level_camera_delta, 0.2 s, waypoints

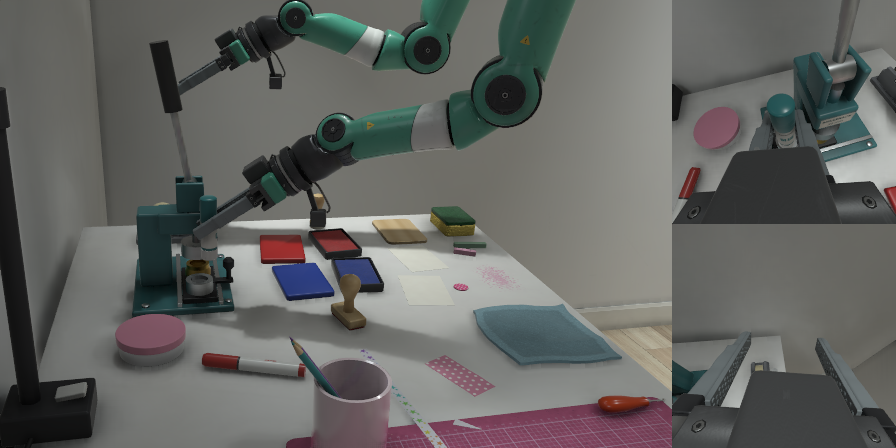R -272 209 1225, -84 54 -4, -4 0 100, 80. L -179 364 923, -82 58 -3, -3 0 100, 23. Base. Camera 491, 2 35 93, 100 -5 0

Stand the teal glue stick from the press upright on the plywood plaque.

R500500500 L557494505500502501494
